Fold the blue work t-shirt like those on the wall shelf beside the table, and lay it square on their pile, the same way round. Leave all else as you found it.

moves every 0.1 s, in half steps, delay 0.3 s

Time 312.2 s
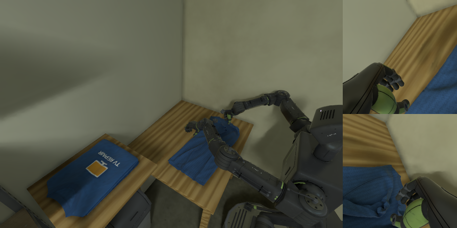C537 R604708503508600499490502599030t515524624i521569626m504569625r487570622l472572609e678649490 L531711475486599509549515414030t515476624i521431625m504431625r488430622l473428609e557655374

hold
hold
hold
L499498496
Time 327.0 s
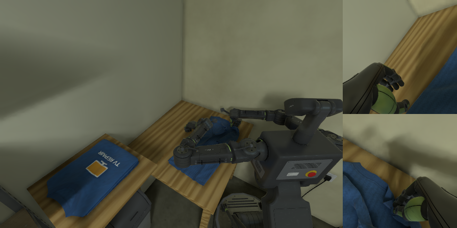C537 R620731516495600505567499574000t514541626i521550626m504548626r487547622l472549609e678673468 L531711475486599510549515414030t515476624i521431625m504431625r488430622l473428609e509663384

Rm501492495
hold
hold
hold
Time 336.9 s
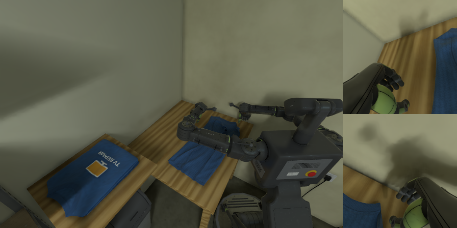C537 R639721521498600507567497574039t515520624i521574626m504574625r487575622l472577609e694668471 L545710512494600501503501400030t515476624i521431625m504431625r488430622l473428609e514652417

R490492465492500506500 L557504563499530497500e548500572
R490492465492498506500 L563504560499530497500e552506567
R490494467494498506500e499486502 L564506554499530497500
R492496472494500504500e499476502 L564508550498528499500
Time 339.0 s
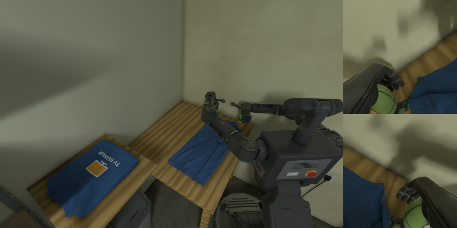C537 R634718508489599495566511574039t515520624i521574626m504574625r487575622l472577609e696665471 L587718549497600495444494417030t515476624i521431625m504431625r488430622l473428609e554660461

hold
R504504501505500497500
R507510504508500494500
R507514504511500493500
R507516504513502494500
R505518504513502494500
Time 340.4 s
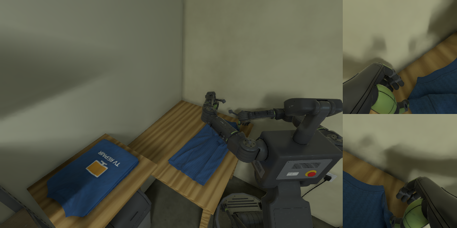C537 R636727510501599514567489573039t515520624i521574626m504574625r487575622l472577609e692669471 L587718549497600495444494417030t515476624i521431625m504431625r488430622l473428609e554660461

R523502499
R523502499
R520500498
R517500499
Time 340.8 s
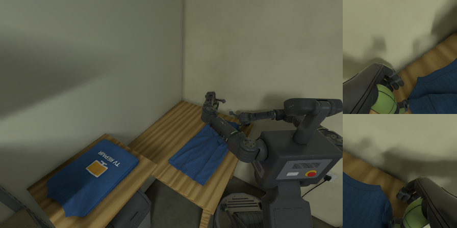C537 R639729510503599516567487573039t515520624i521574626m504574625r487575622l472577609e694670471 L587718549497600495444494417030t515476624i521431625m504431625r488430622l473428609e554660461

R517500499
R517500499
R515498499
hold
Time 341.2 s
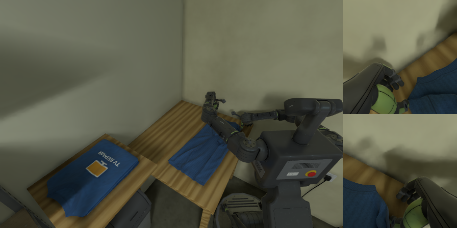C537 R643730510503599516567487573039t515520624i521574626m504574625r487575622l472577609e698671471 L587718549497600495444494417030t515476624i521431625m504431625r488430622l473428609e554660461

hold
hold
R503498499
R503496499t500504500i500496500m500496500r500496499l500496500e500494500
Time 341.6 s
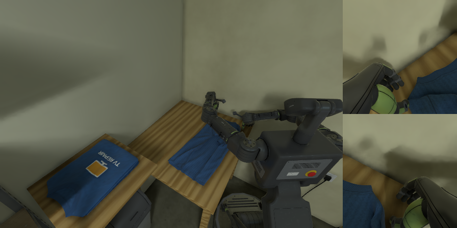C537 R645730510503599516567487573039t515520624i521574626m504574625r487575622l472577609e700671471 L587718549497600495444494417030t515476624i521431625m504431625r488430622l473428609e554660461

R501488498497500501500t501508499i500496499m500499500e502488501 L501502498
R499478497497500503500t500503500i500497500m500497500e504486501 L500510500499498502500
R498476499494500504500t501508498i500495499 L500516500
R497476501494502504500t500498500i500501500m500501500 L502514501
R494482504492502506500i500501500m500499500 L500514500500498500500
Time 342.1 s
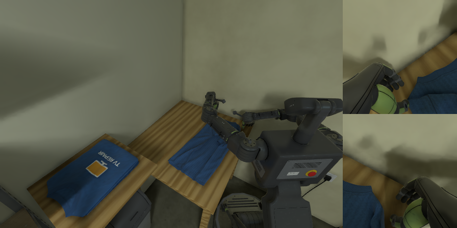C537 R645728510502599514568488573032t515524624i521570625m504572625r487572621l472573609e700669471 L587719549496600494444493417030t515476624i521431625m504431625r488430622l473428609e554660461

R489490507490502505500 L500516500
R483496513487504506500m500499500 L500516500499498502500
R475500519486504506500 L501516498499498502500
R480504517486502504500 L501516498
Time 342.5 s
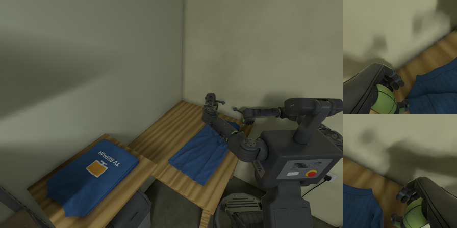C537 R643724511498600509569495573031t515524624i521570625m504571625r487571621l472573609e701667471 L587723550496600494445493417030t515476624i521431625m504431625r488430622l473428609e556662462

R486508510488502505500 L501514498500498500500
R494516506492504504500 L503510497
R497520503497502503500 L503510497
R500518500497502501500 L501510496
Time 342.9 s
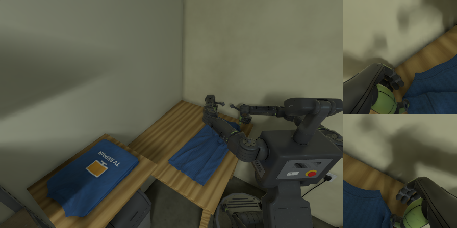C537 R638725514495600498570505571032t515523624i521570625m504570625r487571621l472573609e695668471 L586727550495600493446492416030t515476624i521431625m504431625r488430622l473428609e557664462

R503514499497502501500 L501508498
R501510498499500502500 L501506498
R503506499 L503506497
R503502499 L503504497
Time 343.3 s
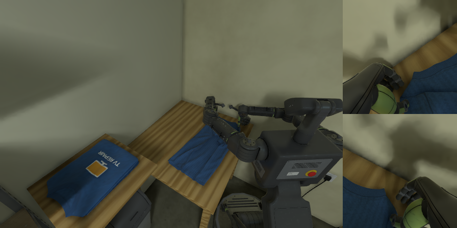C537 R637729515493600495572508569032t515523624i521570625m504570625r487571621l472573609e693671471 L587730550496600493447492416030t515476624i521431625m504431625r488430622l473428609e557666462

R503500499 L503502497
hold
hold
Lt500500501
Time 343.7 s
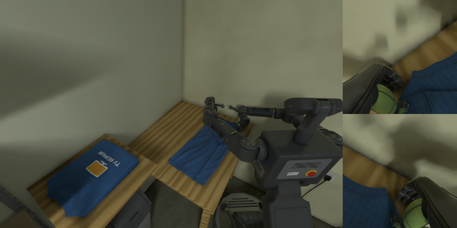C537 R637731515492600495572509569032t515523624i521570625m504570625r487571621l472573609e693672471 L586732550495600493447492416030t515476624i521431625m504431625r488430622l473428609e558667462

Rt500504500i500496500m500496500r500496500l501495500 Lt500496501i500505500m500505500r500506500l500505500
R499500496 L500498494497500501500t500496500
R497500495497500501500i500496500m500496500r500496500l500495500 L498500493t500494500i500505500m500505500r500506500l500505500
R497502495t500503500i500496500m500496500r500496500l500495500 L500500494t501494500i500505500m500505500r500506500l500505500
R497500495t500503500i500496500m500496500r500496500l500495500 L498500493499500502500i500505500m500505500r500506500
R498500493499500502500i500496500m500496500r500496500l500494500 L498500493497500501500t501494500i500505500m500505500r500506500l500504500
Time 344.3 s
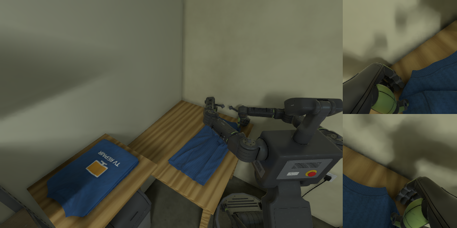C537 R637732515492600495572509569026t515526624i521567625m504567625r487568621l473569609e693672471 L586732550495600492447491416023t514473625i521435625m504435625r488435622l473432609e558667462

R498500493497500501500t500503500i500496500m500495500r500496500l500494500 L498500493497500501500t500493500i500506500m500505500r500506499l500504500
R497500495497500501500t499503500i500496500m500496500r500496500l500494500 L501500492t500494500i500506500m500505500r500506499l500504500
R496500494497500501500i500496500m500495500r500496500l500494500 L499500491499500502500t500493499i500506500m500505500r500506500l500504500
R496500492t500503500i500496500m500495500r500496500l500494500 L498500493497500501500t501492499i500507500m500506500r500505500l500504500
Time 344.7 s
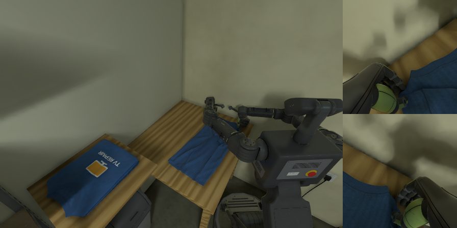C537 R636732514491599493572511569018t516529624i521563625m504563625r487563621l472562609e693672471 L586732549494599491447489416012t515468625i521440626m504441625r488442622l472437609e558667462

R498500493497500501500t500503500i500495500m500495500r500496500l500494500 L498500493497500501500t501492499i500507499m500506499r500505500l500504500
R498500493t500503500i500495500m500495500r500496500l500494500 L498500493i500508498m500506499r500505500l500504500
R497500495497500501500t500503500i500495500m500495500r500496500l501495500 L498500493499500502500t501497499m500506499l500504500
Rt500504500i500495500m500495500r500496500 Lt501491497m500502499l500507500
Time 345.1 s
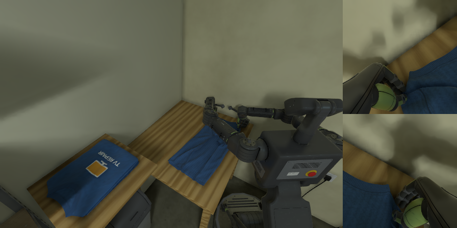C537 R635732513491599492572512569009t515533624i521558625m504556625r487558621l472555610e692673470 L585732548493599490447488416001t514463625i521446627m504446626r488449622l472442609e557666462

R501500496499500502500i500495500m500495500r500496500 L499500496t502479492i498512495m500504497
Rt500504500i500494499m500495500r500495500 Lt504469487i498517493m501506496
R501500498t500505500i500494498r500495500 Lt505468485i497519492m501507496
Rt500506500r500495500
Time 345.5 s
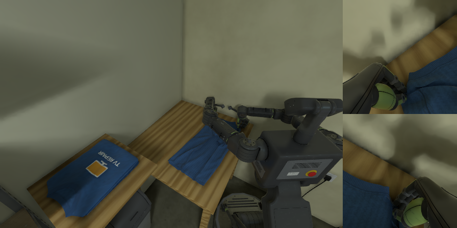C537 R635732513490599490572514568001t515536624i521553626m504551625r487554621l473549610e692673470 L585732547493599489447487416000t514461625i522448626m504450625r488453622l472449609e556666462

Rt500504499i499498499
Rt501513495i499493497m500495497 Lm500509496
Rt503524490i498487495m501492496 Li497512494
Rt504530486i498483493m501491495
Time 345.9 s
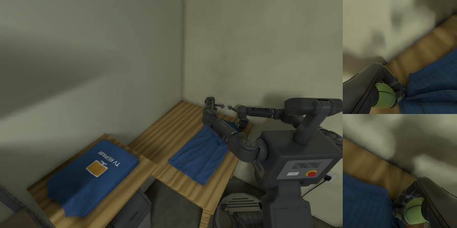C537 R634732512489599490571514568000t515537625i522549625m504548626r487548621l473549610e692673470 L584732547492599489447487416000t513453623i522454624m505449625r488453622l472451609e556666462

Rt505527487
Li498512494
Lt507476488
hold
